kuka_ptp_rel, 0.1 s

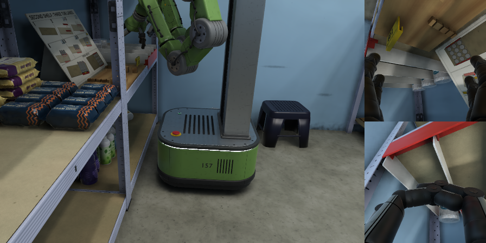R joints 48 -23 59 110 114 165 -5, 358 -457 598, 40 -25 -88, 40 91 -7, 0, tips 18 27 96, 18 -3 120, -18 54 147, -18 -54 147. L joints -41 -23 56 111 133 133 27, 392 -85 610, 45 -43 -78, 79 59 13, 126, tips 18 74 147, 18 -74 147, -18 -74 147, -18 74 147. Torso joints 270. Base. Camera 68 1320 817, 4 -92 -39, -100 -5 3

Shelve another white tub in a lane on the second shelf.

R: PTP_REL {A1 4.76, A2 0.15, A3 -3.27, A4 3.29, A5 2.66, A6 -0.11, A7 4.74}
